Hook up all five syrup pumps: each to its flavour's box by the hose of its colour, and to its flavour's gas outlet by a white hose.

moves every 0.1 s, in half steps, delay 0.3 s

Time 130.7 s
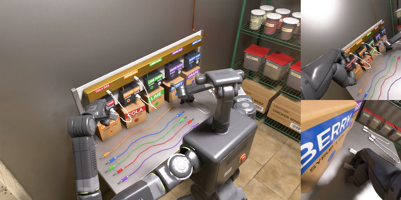C540 R548778567484597518574500567007t518529606i518559608m506543574r490540566l479539559e606699524 L448663418519588543515541410018t517476606i517430608m506456574r490460566l478460559e450687323

Rt501513493i503486491l501500497
Rm500500497r500500497
Rt501514493i503486493m500500497r500500497l501501498
Rm500500497l501500498
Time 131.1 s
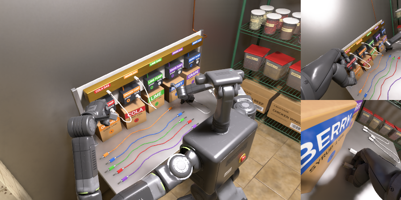C540 R548778567484597518574500567004t518532606i518557607m506543573r490540565l478539558e606699524 L448663418519588543515541410018t517476606i517430608m506456574r490460566l478460559e450687323

R503490499m500500497r500500497l500500498
R504472497i503485492m500500497l500500498e506480501
R504456497t501511493i503487493m500500497r500501497l500500498
R505452496t501507496i502491496m500500497r500501497l500501498
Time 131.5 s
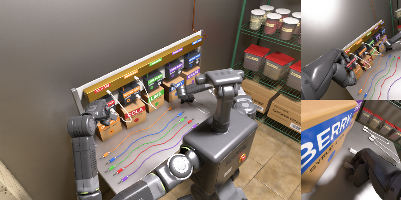C540 R548778567484597518574500567002t518533606i519557607m506544568r490540561l479540555e606699524 L448663418519588543515541410018t517476606i517430608m506456574r490460566l478460559e450687323

R505450494t500505496i501493497l500501498
R506444492m500501498r500501498
R506436492t500505496l500501499
R506434492m500501499r500502499e517466498
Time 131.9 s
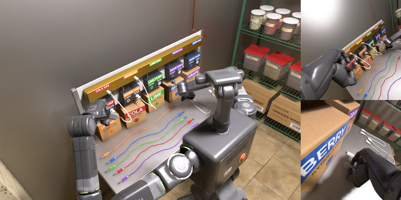C540 R549770566483597518574500567002t518533607i519557608m506544564r490541557l479540552e609695524 L448663418519588543515541410018t517476606i517430608m506456574r490460566l478460559e450687322

R503432490
R504432488
R504432488
R502430487497500501500
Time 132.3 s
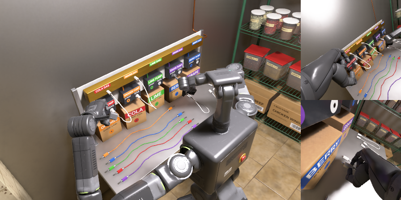C540 R550757564483597518574500567003t518533607i518557608m506545563r490542556l478541551e612690524 L448663418519588543515541410018t517476606i517430608m506456574r490460566l478460559e450687322

R503428486495500504500
R502422483493500510500
R499416479489500512500e522470491
R498410474485500517500e523466490
